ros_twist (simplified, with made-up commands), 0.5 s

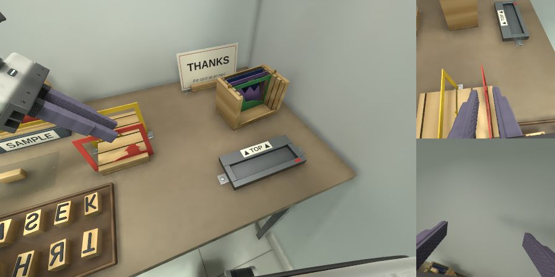R 602 -60 609, 67 64 -37, 53 -77 -36, 128. L 419 152 113, 7 -61 -79, -97 -24 10, 24. Camera 146 -10 387, 63 -8 -77, -13 -99 0

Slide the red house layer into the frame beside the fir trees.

right_twist: {linear: {x: 0.000, y: 0.000, z: 0.000}, angular: {x: 0.00, y: 0.00, z: 0.00}}
right_gripper: {position: 0.128}
left_twist: {linear: {x: 0.000, y: 0.001, z: 0.001}, angular: {x: 0.00, y: 0.00, z: 0.00}}
left_gripper: {position: 0.000}
